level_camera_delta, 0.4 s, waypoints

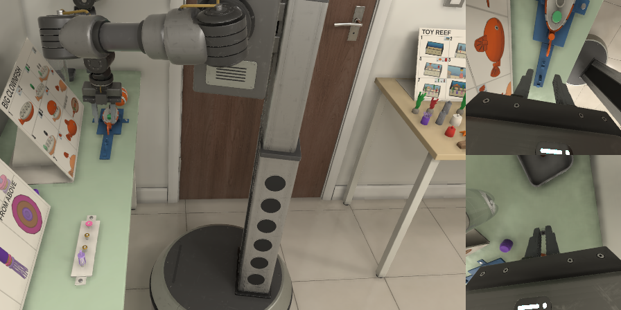R -472 824 1579, -1 100 0, 10 0 99, 10. L -329 795 1198, 0 100 0, 99 0 12, 40. Base. Camera 892, 6 60 80, 100 -9 0

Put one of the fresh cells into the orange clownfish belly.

R559488415499558499490 L500500499 B500500500
